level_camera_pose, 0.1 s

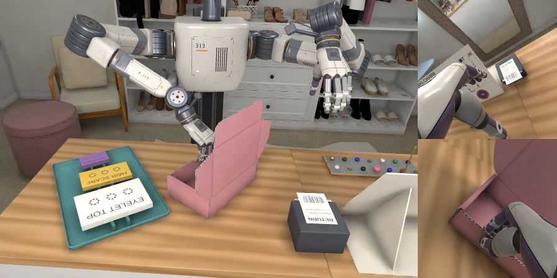R 2 573 845, 0 100 1, 86 1 -50, 0, tips 16 40 124, 21 52 126, 4 50 125, -12 48 121, -27 48 109. L 314 325 768, 0 100 0, -8 0 100, 96, tips 15 12 123, 21 -106 124, 4 -106 125, -13 -107 122, -28 -104 102. Base. Camera 629, 1 51 86, 100 -2 0
R501643461500600501586501450000t500500500i500500500m500500500r500500500l500500500 L578581442500600500492500600096t500500500i500500500m500500500r500500500l500500500 B500500500

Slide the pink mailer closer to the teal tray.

R498643456500600500594500465000t502533483i498477489m500493496r500498499l499500500 L579581442
